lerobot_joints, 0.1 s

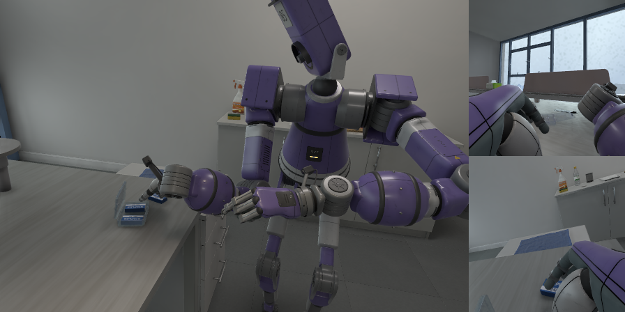R joints 61 -8 28 101 -88 -115 132, 365 -453 47, -3 -75 -66, -100 4 0, 26, tips 15 19 124, 15 75 125, 6 44 74, -10 40 66. L joints 102 32 -89 111 0 -16 106, 491 -148 123, -1 -80 -60, -74 41 -53, 25, tips 15 -19 125, 15 -75 125, 6 -43 74, -10 -40 66. Torso joints 296. Camera 1025 3 459, -90 -27 -34, -30 95 5
{"right_j1.pos": 61.2, "right_j2.pos": -8.3, "right_j3.pos": 28.2, "right_j4.pos": 100.8, "right_j5.pos": -88.3, "right_j6.pos": -115.2, "right_j7.pos": 131.9, "right_grip.pos": 27, "right_thumb_x.pos": 15.1, "right_thumb_y.pos": 18.8, "right_thumb_z.pos": 124.2, "right_index_x.pos": 15.3, "right_index_y.pos": 74.5, "right_index_z.pos": 125.2, "right_middle_x.pos": 6.4, "right_middle_y.pos": 44.0, "right_middle_z.pos": 74.3, "right_ring_x.pos": -10.3, "right_ring_y.pos": 40.3, "right_ring_z.pos": 65.8, "left_j1.pos": 101.6, "left_j2.pos": 32.1, "left_j3.pos": -88.7, "left_j4.pos": 110.9, "left_j5.pos": 0.1, "left_j6.pos": -16.3, "left_j7.pos": 106.3, "left_grip.pos": 27, "left_thumb_x.pos": 15.0, "left_thumb_y.pos": -18.6, "left_thumb_z.pos": 124.8, "left_index_x.pos": 14.9, "left_index_y.pos": -75.0, "left_index_z.pos": 125.4, "left_middle_x.pos": 5.9, "left_middle_y.pos": -43.2, "left_middle_z.pos": 74.1, "left_ring_x.pos": -9.7, "left_ring_y.pos": -40.4, "left_ring_z.pos": 66.3, "t1.pos": 295.7}

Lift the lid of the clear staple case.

{"right_j1.pos": 65.7, "right_j2.pos": -10.6, "right_j3.pos": 34.0, "right_j4.pos": 95.3, "right_j5.pos": -92.1, "right_j6.pos": -115.1, "right_j7.pos": 137.4, "right_grip.pos": 27, "right_thumb_x.pos": 15.1, "right_thumb_y.pos": 18.5, "right_thumb_z.pos": 124.3, "right_index_x.pos": 15.5, "right_index_y.pos": 74.7, "right_index_z.pos": 125.3, "right_middle_x.pos": 6.4, "right_middle_y.pos": 44.1, "right_middle_z.pos": 74.4, "right_ring_x.pos": -10.4, "right_ring_y.pos": 40.3, "right_ring_z.pos": 65.9, "left_j1.pos": 101.6, "left_j2.pos": 32.1, "left_j3.pos": -88.7, "left_j4.pos": 110.9, "left_j5.pos": 0.1, "left_j6.pos": -16.3, "left_j7.pos": 106.3, "left_grip.pos": 26, "left_thumb_x.pos": 15.0, "left_thumb_y.pos": -18.8, "left_thumb_z.pos": 124.8, "left_index_x.pos": 14.7, "left_index_y.pos": -75.1, "left_index_z.pos": 125.4, "left_middle_x.pos": 5.8, "left_middle_y.pos": -43.3, "left_middle_z.pos": 73.7, "left_ring_x.pos": -9.7, "left_ring_y.pos": -39.6, "left_ring_z.pos": 65.8, "t1.pos": 295.6}
